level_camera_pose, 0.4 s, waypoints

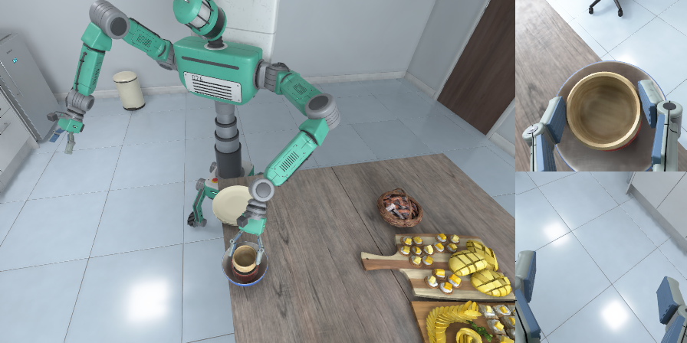R -802 685 846, -43 68 -59, -81 0 58, 114. L -26 754 405, -23 67 -70, -95 0 31, 75. Base. Camera 860, 1 69 72, 100 -2 0
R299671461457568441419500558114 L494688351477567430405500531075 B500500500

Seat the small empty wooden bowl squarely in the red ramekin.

L494694351477567429405500530060
